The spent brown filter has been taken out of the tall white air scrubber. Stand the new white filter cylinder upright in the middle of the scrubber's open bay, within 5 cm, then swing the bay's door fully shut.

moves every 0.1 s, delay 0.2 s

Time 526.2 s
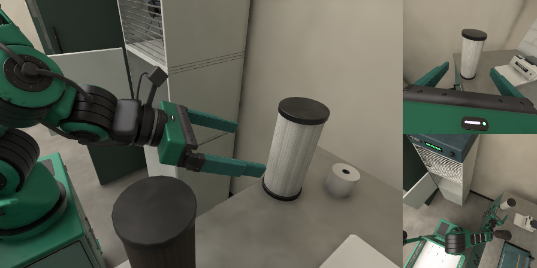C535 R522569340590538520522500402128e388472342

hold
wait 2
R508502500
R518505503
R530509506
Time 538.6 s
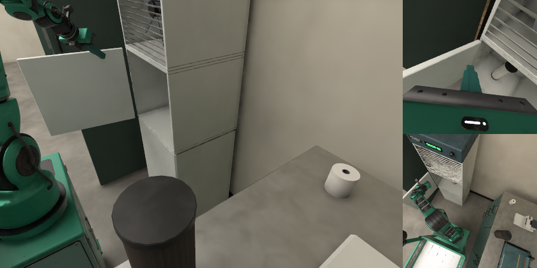C535 R386575517526570567596491472000e380477382

R446482517493491503500
R442492519492490503500
R441501518492490503500
R445515515491490503500
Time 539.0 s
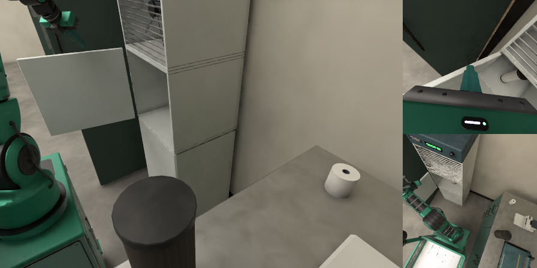C535 R364566524514577562599493486000e377478385

R449525511490489503500
R458534507489489503500
R469535502490490503500
R482530499492493503500
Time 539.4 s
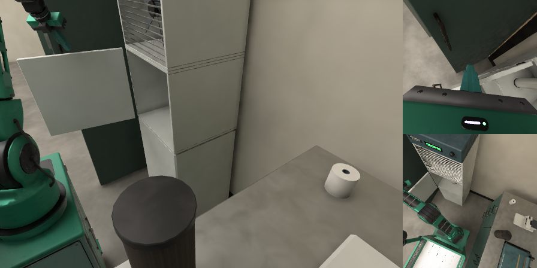C535 R343574530503585552600496501000e373484398

R492520497494495502500
R497509497
R498503498
hold
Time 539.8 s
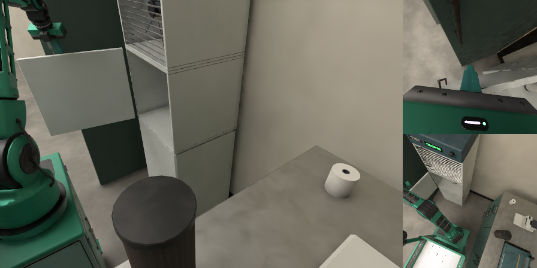C535 R337585529496590542599500511000e372489407

hold
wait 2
R502499493
R506499485
R508499479500502500500
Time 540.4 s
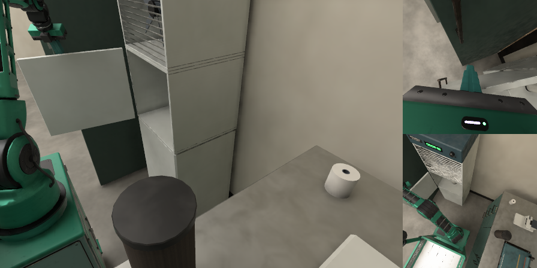C535 R336585529495590542599500511000e372489408

R509500476500504500500
R511500470500506500500
R515499465500507500500
R520500461499509500500
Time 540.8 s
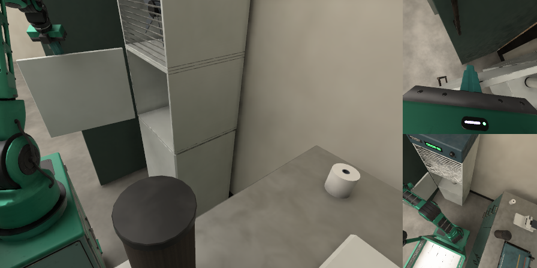C535 R340585522496590543600500508000e375485401

R527499456499510500500
R532499456499511500500
R538499457500511499500
R541500462500510499500
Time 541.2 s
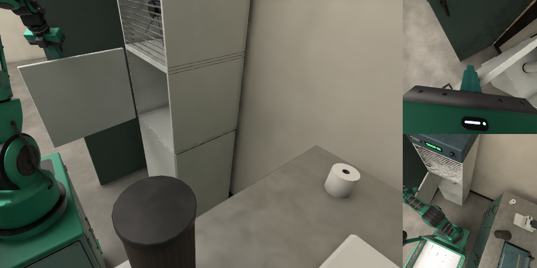C535 R348585506501590543600501496000e377479388

R543499466499510500500
R547499470499511500500
R548499475499510500500
R552499478501510499500
